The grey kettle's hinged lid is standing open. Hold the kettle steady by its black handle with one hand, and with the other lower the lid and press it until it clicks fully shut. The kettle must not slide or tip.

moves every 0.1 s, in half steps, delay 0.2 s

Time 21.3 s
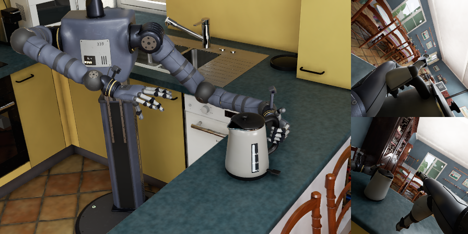C528 R468691622556582489574445463096t515488623i527643597m504654602r487607622l472604602e355640668 L569720626445491417417493556000t595437579i521458592m506459591r489463587l476467598e515729732

Li500494506m499494508r500494508l496492505
Li500496505m500493507r500493507l498491505
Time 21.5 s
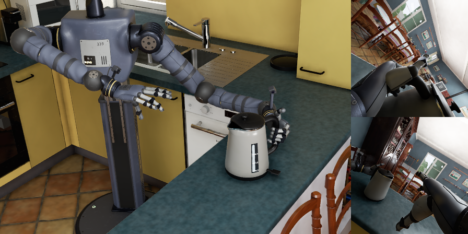C528 R468691622556582489574445463096t515488623i527643597m504654602r487607622l472604602e355640668 L569720626445491417417493556000t595437579i521454597m505456597r489459592l473461601e515729732

Li500498504m500492507r499493507l498490504
Li500499504m499492507r499492507l499490504
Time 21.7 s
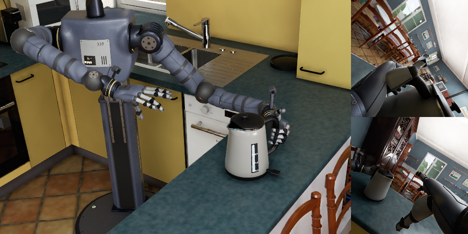C528 R468691622556582489574445463096t515488623i527643597m504654602r487607622l472604602e355640668 L569720626445491417417492556000t595437579i521451601m505451602r489455597l471456605e515729732

Li500499503m500492506r499492506l499491502
Li500498503m500494505r500492506l499492502
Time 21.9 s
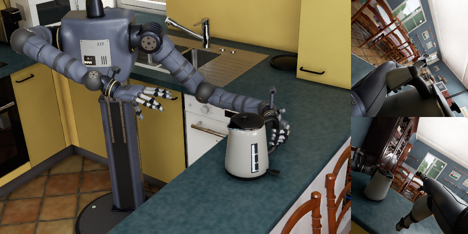C528 R468691622556582489574445463096t515488623i527643597m504654602r487607622l472604602e355640668 L569720626445491417417492556000t595437579i521450603m505446606r489450602l470449607e515729732

Li500498503m500496504r500494505l499492501
Li500498503m500498504r500496504l499492501
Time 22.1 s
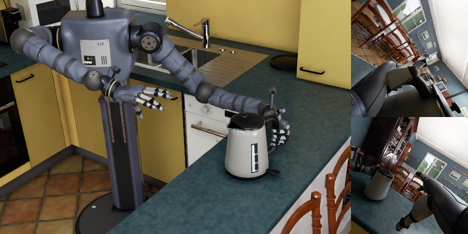C528 R468691622556582489574445463096t515488623i527643597m504654602r487607622l472604602e355640668 L569720626445491417417492556000t595437579i521449605m505441610r488445605l470444608e515729732

L503498505i500499503m500498503r500497504l499493500
L506500510i500499503m500498503r500497503l498493500
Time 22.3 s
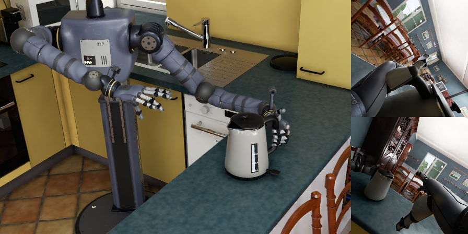C528 R468691622556582489574445463096t515488623i527643597m504654602r487607622l472604602e355640668 L569720626445491417417492556000t595437579i521448607m505440613r488442609l469439609e515729732

L513502520i500499503m500498503r500497503l498492500
L518502529i500498503m500498503r500497503l498493500
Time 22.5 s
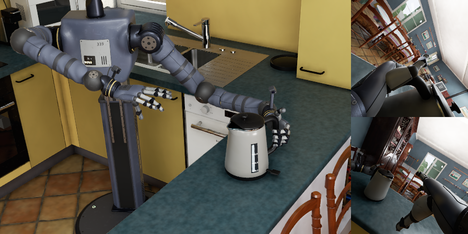C528 R468691622556582489574445463096t515488623i527643597m504654602r487607622l472604602e355640668 L570720627445491417417492556000t595437579i521447609m505438614r488440611l468434609e516729732

L527502540i500498503m500498503r500498503l499496500
L535504551i500498503m500498503r500498503
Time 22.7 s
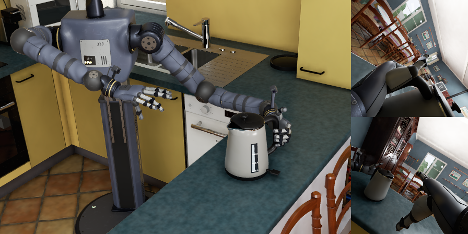C528 R468691622556582489574445463096t515488623i527643597m504654602r487607622l472604602e355640668 L572721630445491417417492556000t595437579i521446611m505437617r488438613l467429609e516729734

L539506558i500498503m500497503r500497503
L538506556i500497503m500497503r500497503
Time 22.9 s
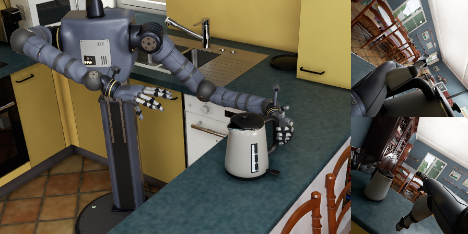C528 R468691622556582489574445463096t515488623i527643597m504654602r487607622l472604602e355640668 L576721636445491417417492556000t595437579i521445613m505435619r488437615l466428609e517728735

L534504550i500497503m500497503r500497503
L528504544i500497503m500497503r500497503
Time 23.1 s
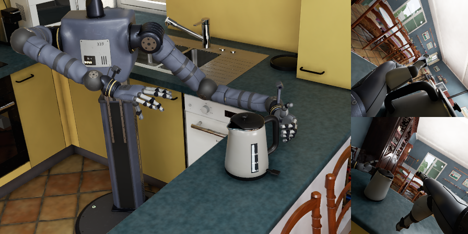C528 R468691622556582489574445463096t515488623i527643597m504654602r487607622l472604602e355640668 L580722642445490417417492556000t595437579i521443615m504433621r488434617l466428609e518726737

L521504534i500497503m500497503r499497502
L515502524i500497502m500497502r499496502
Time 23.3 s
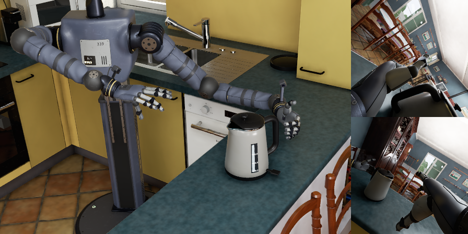C528 R468691622556582489574445463096t515488623i527643597m504654602r487607622l472604602e355640668 L584722647445491417417492556000t595437579i521441618m504431623r488432619l466428609e520725738

L507500512i500497502
Li500497502r500498501
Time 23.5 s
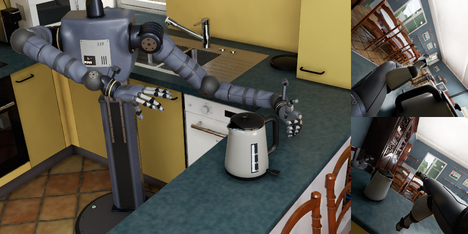C528 R468691622556582489574445463096t515488623i527643597m504654602r487607622l472604602e355640668 L586723649445490417417492556000t595437579i521439619m504429625r487430620l466428609e520724738

Li500497502
Li500497502
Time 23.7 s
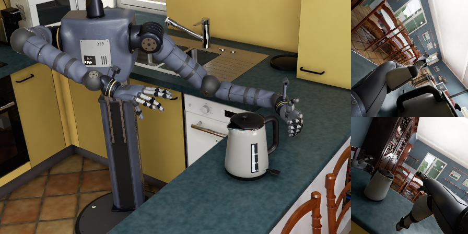C528 R468691622556582489574445463096t515488623i527643597m504654602r487607622l472604602e355640668 L586723650445491417417493556000t595437579i521437621m504429625r487429621l466428609e521724738

Li500497502
Li500497502
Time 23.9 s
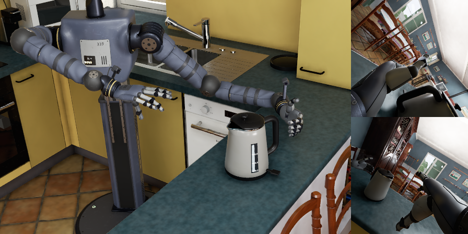C528 R468691622556582489574445463096t515488623i527643597m504654602r487607622l472604602e355640668 L586723650445491417417492556000t595437579i521435622m504429625r487428621l466428609e521724738

Li500497502
Li500497502
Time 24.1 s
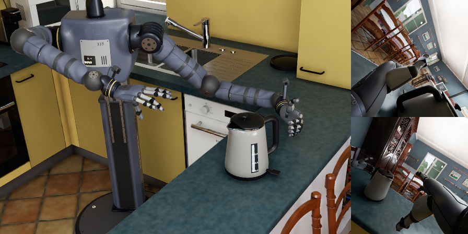C528 R468691622556582489574445463096t515488623i527643597m504654602r487607622l472604602e355640668 L586723650445491417417492556000t595437579i521433623m504429625r487428621l466428609e521724738

Li500497501
Li500498501
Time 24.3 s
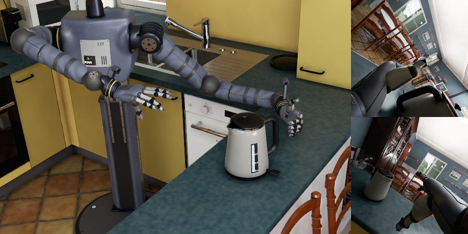C528 R468691622556582489574445463096t515488623i527643597m504654602r487607622l472604602e355640668 L586723650445490417417492556000t595437579i521431625m504429625r487428621l466428609e521724738

done
